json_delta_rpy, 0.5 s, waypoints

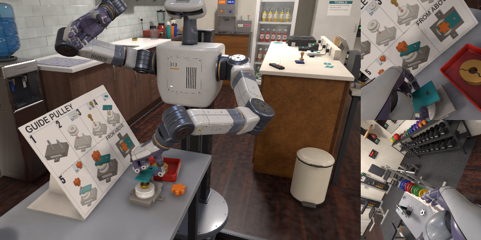R 537 -162 485, 76 62 -20, 52 -77 -38, 96, tips 15 -12 123, 21 106 124, 4 106 125, -13 107 122, -28 104 102. L 626 53 70, 0 0 -100, -1 100 0, 22, tips 17 -21 107, 17 -72 107, 7 -45 63, -10 -43 56, -22 -42 51. Camera 1271 385 553, -87 -31 -39, -33 94 0

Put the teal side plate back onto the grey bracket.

{"right": {"position": {"x": -0.4, "y": 0.1, "z": 0.3}}, "left": {"position": {"x": -0.6, "y": -0.1, "z": -2.5}, "rotation": {"roll": -0.1, "pitch": 1.7, "yaw": -0.4}, "grip": 0.07, "thumb": {"thumb_x": 0.8, "thumb_y": -13.1, "thumb_z": -4.4}, "index": {"index_x": 2.0, "index_y": 12.5, "index_z": -4.8}, "middle": {"middle_x": 0.0, "middle_y": 0.0, "middle_z": -0.1}, "ring": {"ring_x": -0.2, "ring_y": -0.3, "ring_z": 0.0}, "little": {"little_x": 0.4, "little_y": 0.0, "little_z": -0.1}}}
